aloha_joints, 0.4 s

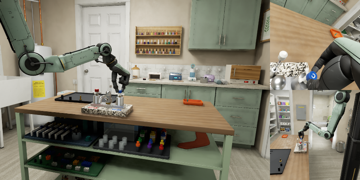R joints 33 9 100 5 -73 -9, 565 -274 966, 0 0 -100, 91 -41 0, 9, tips 19 37 148, 21 75 150, 9 54 76, -14 52 67. Torso joints 796. Base. Camera -340 -804 1143, 89 42 -17, 43 -90 2
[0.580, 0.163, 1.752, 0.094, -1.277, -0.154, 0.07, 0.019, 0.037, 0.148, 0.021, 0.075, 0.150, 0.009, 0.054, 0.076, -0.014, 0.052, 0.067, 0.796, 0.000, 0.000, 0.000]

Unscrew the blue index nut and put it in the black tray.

[0.697, 0.258, 1.624, 0.456, -1.418, -0.765, 0.00, 0.020, 0.050, 0.145, 0.023, 0.062, 0.147, 0.009, 0.054, 0.076, -0.014, 0.052, 0.068, 0.797, 0.000, 0.000, 0.000]
